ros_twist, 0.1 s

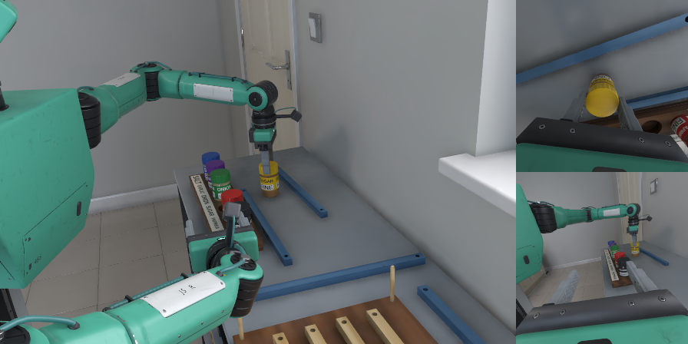R 445 19 200, -37 93 -1, 93 37 0, 84. L 453 561 92, 0 1 -100, 0 -100 -1, 52. Base. Camera 699 -781 639, -19 91 -38, 98 17 -9

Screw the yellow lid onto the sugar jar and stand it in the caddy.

right_twist: {linear: {x: 0.000, y: 0.000, z: 0.000}, angular: {x: 0.00, y: 0.00, z: 0.00}}
right_gripper: {position: 0.084}
left_twist: {linear: {x: -0.001, y: -0.001, z: 0.019}, angular: {x: 0.00, y: 0.00, z: 0.00}}
left_gripper: {position: 0.043}
cmd_vel: {linear: {x: 0.000, y: 0.000}, angular: {z: 0.00}}
